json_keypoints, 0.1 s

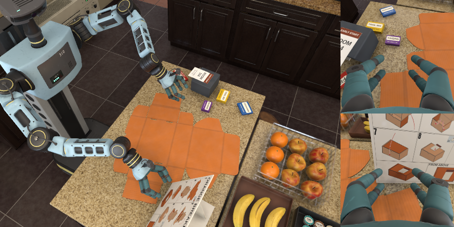R 794 -251 936, 82 -12 -56, -7 -99 11, 60, tips 19 -38 131, 19 38 131, -19 38 131, -19 -38 131. L 666 195 971, 66 16 -74, 22 -97 0, 54, tips 19 36 131, 19 -34 131, -19 -34 131, -19 34 131. Base. Camera 997 -545 1883, -28 53 -80, 89 46 -1
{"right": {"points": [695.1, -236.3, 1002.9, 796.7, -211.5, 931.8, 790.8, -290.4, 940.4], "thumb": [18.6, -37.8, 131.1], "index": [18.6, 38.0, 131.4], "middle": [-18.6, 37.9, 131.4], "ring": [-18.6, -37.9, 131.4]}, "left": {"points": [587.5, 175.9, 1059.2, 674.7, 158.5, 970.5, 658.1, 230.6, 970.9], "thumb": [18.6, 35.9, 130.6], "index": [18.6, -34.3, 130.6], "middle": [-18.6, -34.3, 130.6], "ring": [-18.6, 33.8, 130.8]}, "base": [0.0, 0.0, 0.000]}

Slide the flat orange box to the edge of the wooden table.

{"right": {"points": [697.9, -235.5, 987.1, 799.3, -212.3, 916.0, 793.5, -288.2, 924.2], "thumb": [18.6, -38.8, 131.1], "index": [18.6, 39.0, 131.4], "middle": [-18.6, 38.9, 131.4], "ring": [-18.6, -38.9, 131.4]}, "left": {"points": [595.2, 191.4, 1002.8, 693.4, 176.8, 924.7, 672.9, 253.1, 924.6], "thumb": [18.6, 38.4, 131.3], "index": [18.6, -38.3, 130.6], "middle": [-18.6, -38.3, 130.6], "ring": [-18.6, 38.8, 130.8]}, "base": [-0.1, 0.2, 0.000]}
